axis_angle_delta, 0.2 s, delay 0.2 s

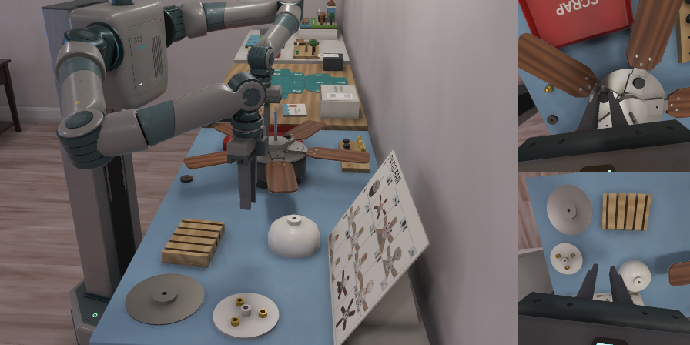R 604 -400 198, 0 0 -100, -4 100 0, 28. L 439 151 138, 0 0 -100, 99 13 0, 21. Base. Camera 994 -1384 771, -31 85 -43, 94 34 -1

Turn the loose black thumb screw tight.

right position: 0.0 0.0 0.0; rotation: 0.53 -0.85 -0.02 0.1
left position: 0.0 0.0 0.1; rotation: 0.00 0.00 1.00 42.0; gripper: 3.7
base: 0.0 0.0 0.0
